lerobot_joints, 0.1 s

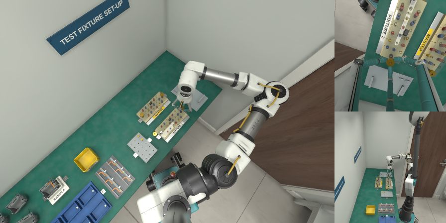R joints 115 68 -102 119 -83 91 -145, 431 -260 86, -1 -1 -100, 97 25 -1, 21, tips 0 -17 199, 15 9 200, -14 9 199. Torso joints 243. Base. Camera 149 -32 940, 33 -15 -93, -42 -91 0
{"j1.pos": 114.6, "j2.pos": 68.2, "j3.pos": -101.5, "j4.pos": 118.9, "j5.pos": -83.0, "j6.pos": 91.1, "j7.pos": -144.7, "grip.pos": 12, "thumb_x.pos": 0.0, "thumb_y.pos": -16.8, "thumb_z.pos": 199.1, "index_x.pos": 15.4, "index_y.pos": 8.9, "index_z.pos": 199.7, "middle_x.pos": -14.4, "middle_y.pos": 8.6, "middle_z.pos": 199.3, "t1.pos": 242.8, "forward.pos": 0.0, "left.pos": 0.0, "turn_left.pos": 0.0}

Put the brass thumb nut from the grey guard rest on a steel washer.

{"j1.pos": 113.9, "j2.pos": 68.3, "j3.pos": -101.5, "j4.pos": 119.5, "j5.pos": -83.4, "j6.pos": 90.1, "j7.pos": -146.4, "grip.pos": 3, "thumb_x.pos": 0.0, "thumb_y.pos": -13.5, "thumb_z.pos": 198.2, "index_x.pos": 11.0, "index_y.pos": 5.8, "index_z.pos": 198.4, "middle_x.pos": -10.1, "middle_y.pos": 6.3, "middle_z.pos": 197.9, "t1.pos": 242.8, "forward.pos": 0.0, "left.pos": 0.0, "turn_left.pos": 0.0}
